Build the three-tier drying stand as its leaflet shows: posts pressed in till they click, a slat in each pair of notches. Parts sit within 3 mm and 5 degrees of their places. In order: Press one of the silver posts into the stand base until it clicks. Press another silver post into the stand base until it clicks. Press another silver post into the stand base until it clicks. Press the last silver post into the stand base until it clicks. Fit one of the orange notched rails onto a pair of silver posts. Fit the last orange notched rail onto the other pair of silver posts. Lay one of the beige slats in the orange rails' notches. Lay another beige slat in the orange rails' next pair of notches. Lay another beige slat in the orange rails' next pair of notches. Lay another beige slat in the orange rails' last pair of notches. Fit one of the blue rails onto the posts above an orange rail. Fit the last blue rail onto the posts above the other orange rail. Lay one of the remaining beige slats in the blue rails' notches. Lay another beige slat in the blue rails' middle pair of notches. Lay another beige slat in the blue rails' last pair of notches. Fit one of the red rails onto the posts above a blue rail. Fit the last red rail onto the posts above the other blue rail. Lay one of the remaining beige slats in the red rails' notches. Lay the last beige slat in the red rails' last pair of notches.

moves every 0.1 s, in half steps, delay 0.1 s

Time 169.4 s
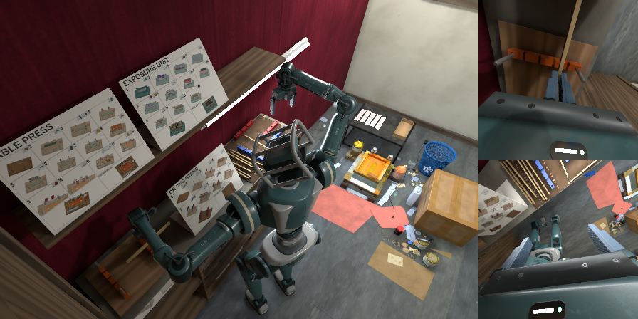C548 R553734550500600501585500552110e617706522 L388821416501600501577500437004e443766363

L375552482
L386544485
L403538488
L431528494
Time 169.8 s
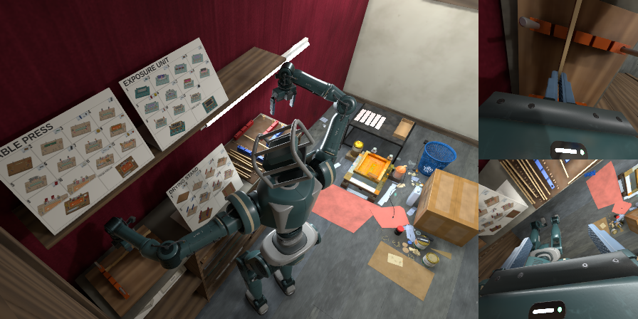C548 R552734550500600501585500552110e617706522 L364831411501600500577500437004e431767377

L459520499
L482512502
hold
hold
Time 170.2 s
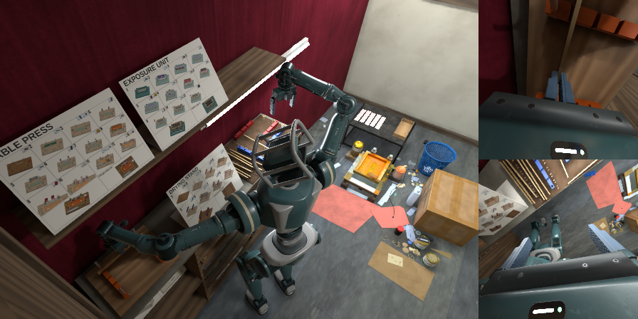C548 R552734550500600501585500552110e617706521 L356835410500600500577500437004e426769386

hold
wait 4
L498512502
L498522502500500502500
L500526500
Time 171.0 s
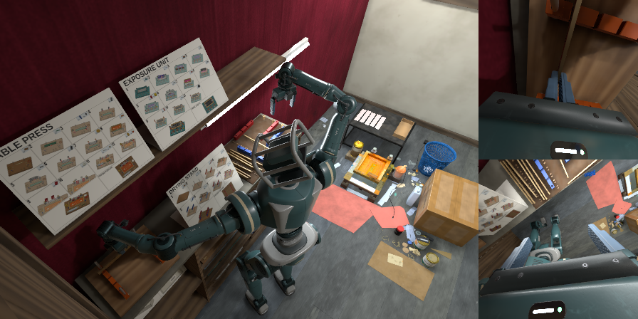C548 R553734550500600501585500552110e617706522 L356837411500600500577500437004e426769386

L500522500
L500522502
L500522502
L500522500
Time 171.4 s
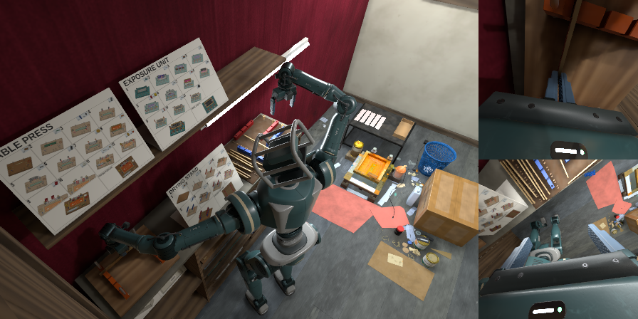C548 R553734550500600501585499552110e617706522 L356841411499600500577501436004e426770387

L500520500
L500512500
hold
hold
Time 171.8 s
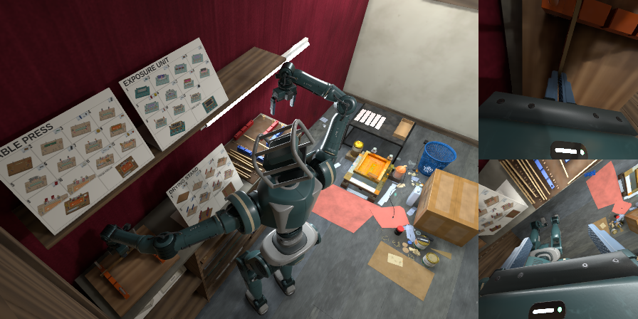C548 R553734550500600501585500552110e617706522 L356844411499600500577501436004e425770387

L500504500500500500514
L498502500
hold
L500498500
hold
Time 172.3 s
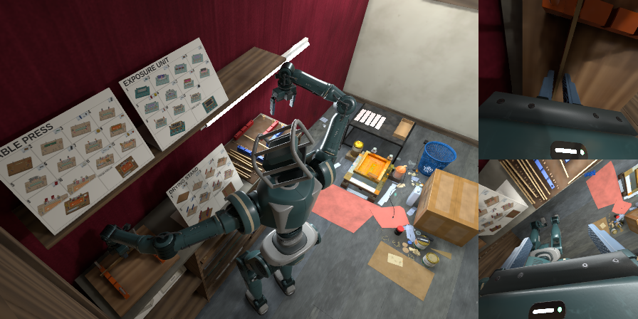C548 R552734550500600501585499552110e617706522 L356844411499600500577501436018e425770388

hold
hold
hold
L500482500
L504464501
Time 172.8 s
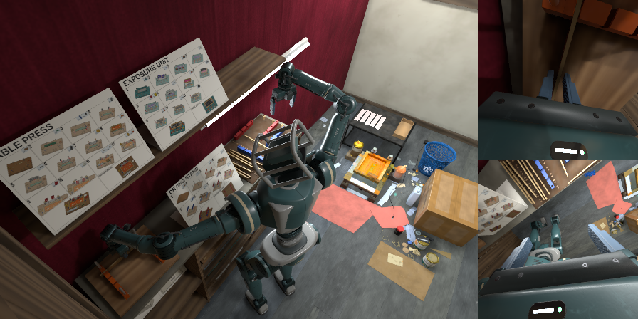C548 R552734550500600501585499552110e617706522 L356844411499600500577501436018e425770387

L529452510500504500500
L558452520500510500500
L591456532498518500500e539486432
L615462539498522498500e545492431
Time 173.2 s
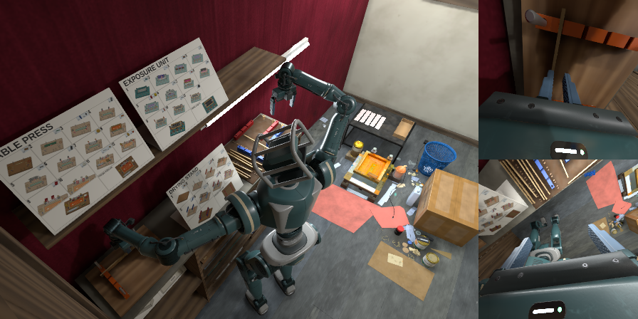C548 R552734550500600501585499552110e616706522 L364834414498600500574501433018e429768380

L626466545500522498500e546494437
L628468544500522498500e541496450
L628468544500522498500e535498462
L630466546500522498500e528500469
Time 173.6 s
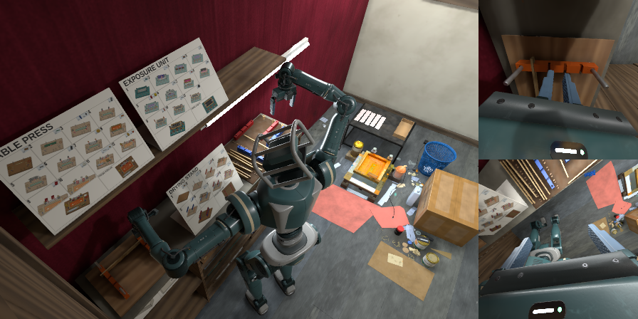C548 R553734550500600501585499552110e616706521 L390827423498600500562501422018e438766368

L629464546500522498500
L625466547500524498500
L621472558500522498500
L618480573499520496500
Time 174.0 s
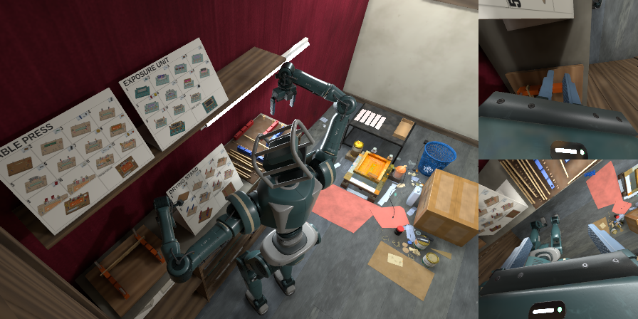C548 R553734550500600501585499552110e616706522 L416820433498600500548501413018e443766363

L609486587499520496500
L601492597500520498500
L592496605502518498500
L591500609502516498500
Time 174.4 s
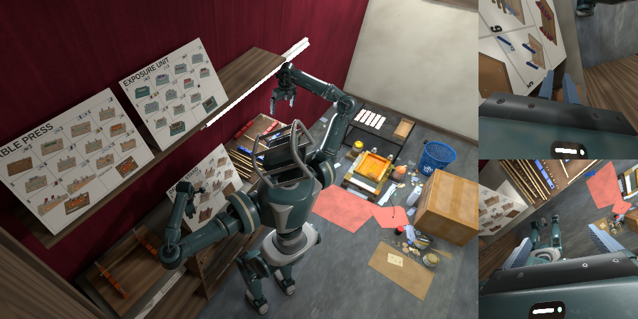C548 R553734550500600501585499552110e616706522 L438817452498600500536500407018e432766375

Re498500500 L589500610500516498500e439506656
L587500610500516498500e456500667
L585498611502516500500e477498671
L585500609502516500500e496502664
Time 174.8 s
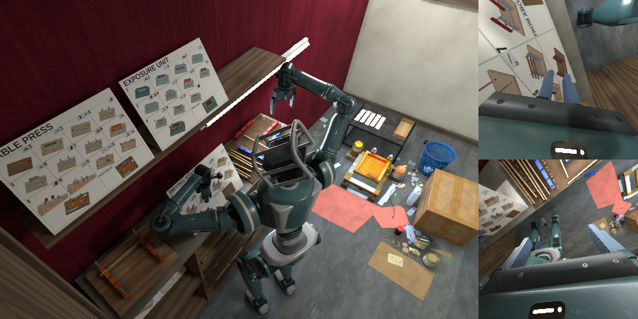C548 R552734550500600501585499552110e616706521 L457817475499600499525500403018e419768407

L576500598502514498500e511500645
L565500582500512498500
L546500560502508500500
L529500539502506500500
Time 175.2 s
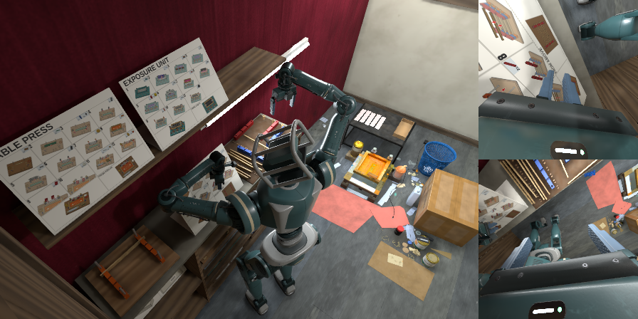C548 R553734550500600501585499552110e616706521 L472817494499600499515499401018e421767438

L514500519
hold
hold
hold
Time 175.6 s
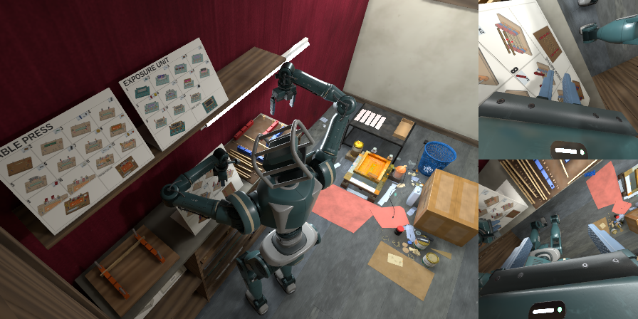C548 R552734550500600501585499552110e616706521 L475817498499600500513500401018e423768445

B501498500
B502493500
B504486500
B507479500
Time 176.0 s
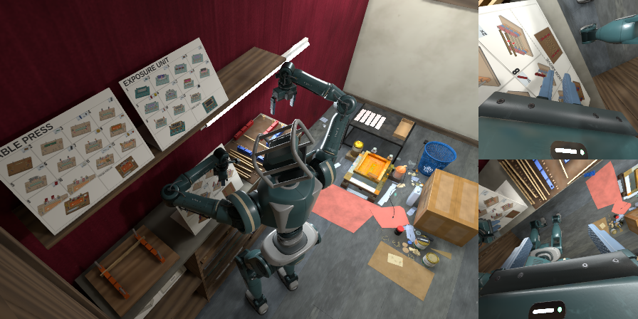C548 R553734552500600501585499552110e617706522 L476817499500600500513500401018e423768446

B509474500
B510470500
B510467500
L500500500 B511465500
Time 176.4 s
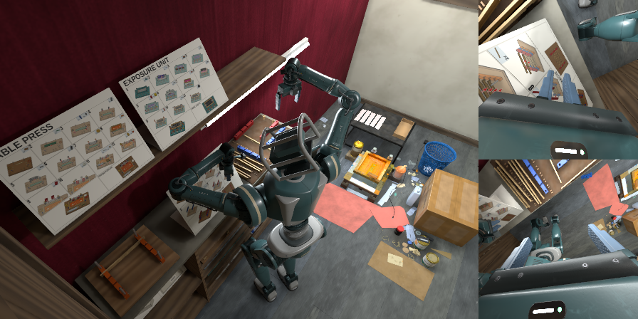C548 R561734561500600501585499552110e624706531 L483817509500600500513500401018e430768454

B511466500
B510469500
B509473500
B507478500
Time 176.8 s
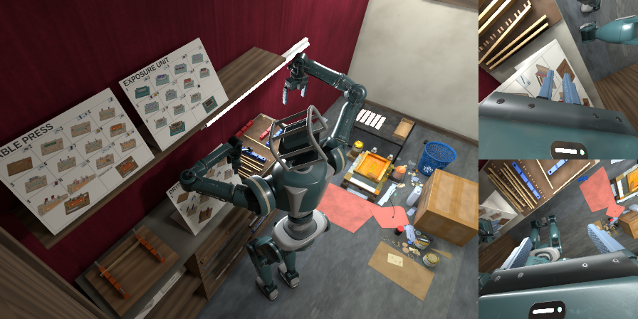C548 R571735572500600500585500552110e634706542 L493817520499600500513500401018e440768465

B505484500
B503492500
hold
hold
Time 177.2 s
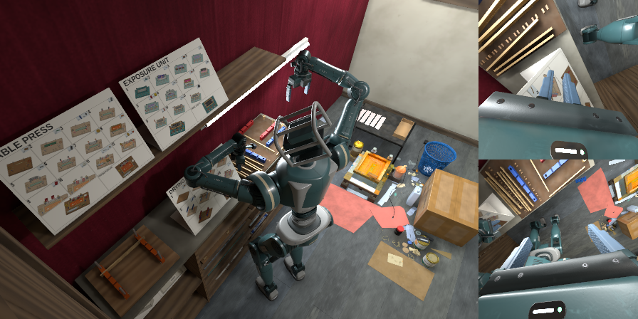C548 R575735577500600500585500552110e639706548 L497817525499600500513500401018e445768471

hold
hold
hold
hold
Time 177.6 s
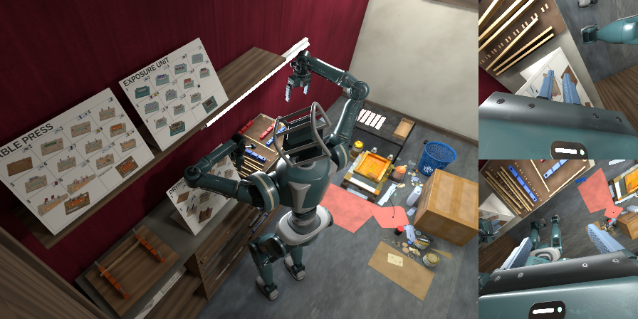C548 R575734577500600501585500552110e638706548 L496817524499600500513500401018e444768471

hold
L505500515500506500500
L513500534500516500500
L523502560500528500500
L530504584500538500500
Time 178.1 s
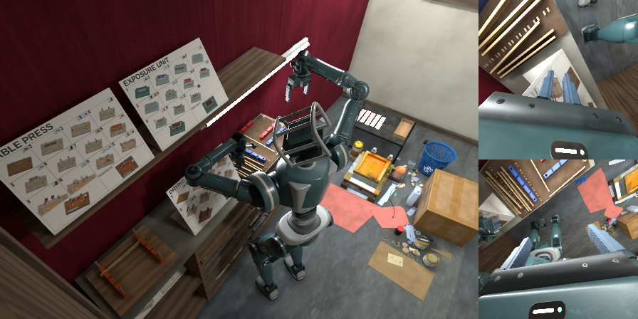C548 R574734577500600501585499552110e638706548 L498817528500600500508500400018e446768474

L538508600500546500500
L542516612500552500500
L543532616500554500500
L543546614502550498500
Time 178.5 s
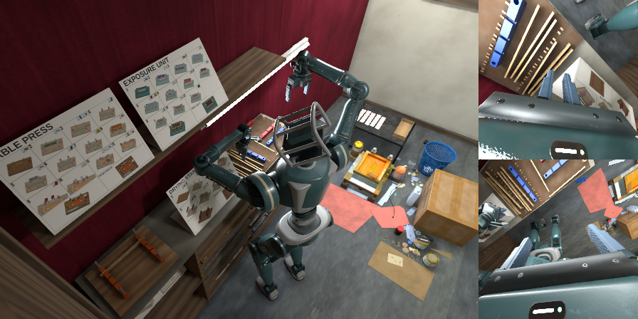C548 R574734577500600501585499552110e638706548 L505818548500600500477500403018e456769492

L535550597502546498500
L526544574502540500500
L517536550502524500500
L511526532
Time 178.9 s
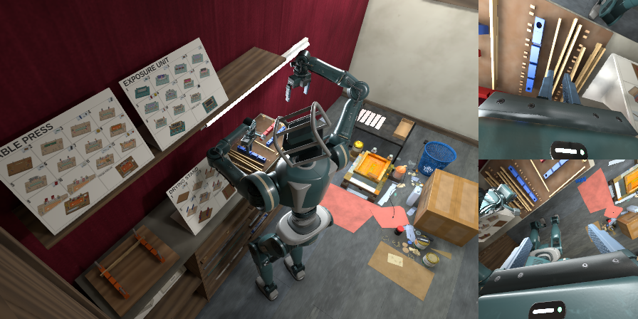C548 R575734577500600501585499552110e638706548 L512828568500600499446499416018e470773506

L505514515
hold
hold
L498500500
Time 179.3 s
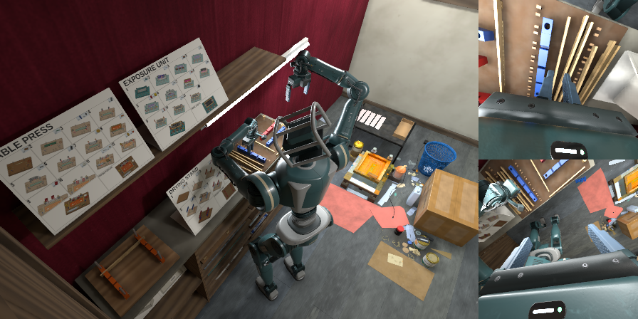C548 R574734577500600501585499552110e638706548 L514831572500600500442500418018e473774509

hold
hold
hold
L498514502
L499534504
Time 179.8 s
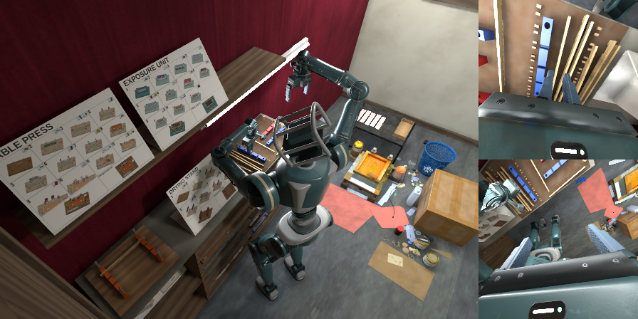C548 R574734577500600501585499552110e638706548 L513831572500600500443500418018e473774509

L499556504
L498568502
L498568500
L500556500
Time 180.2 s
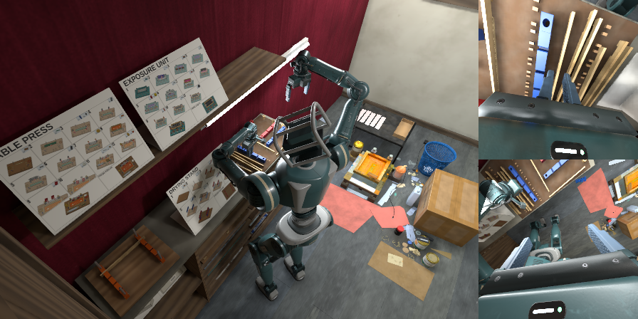C548 R575734577500600501585499552110e638706548 L513842573500600500443500418018e475779509

L500538502
L500524502
L500512500
hold
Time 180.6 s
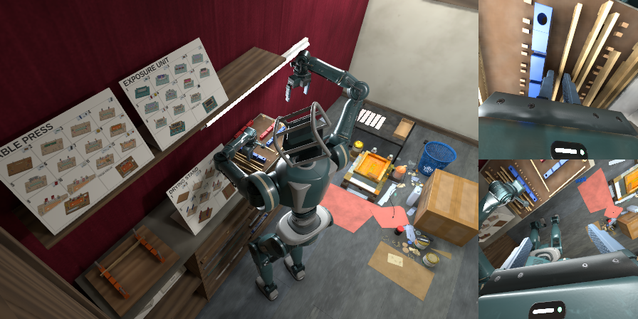C548 R575734577500600501585499552110e638706548 L513851573500600500443500418018e476784509

hold
L500498500502500500481
hold
hold
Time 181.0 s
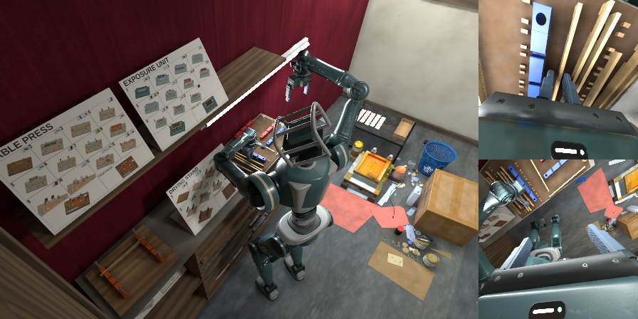C548 R575734577500600501585500552110e638706548 L513851573500600500443500418015e476784509

hold
hold
hold
L500484500
L500466500
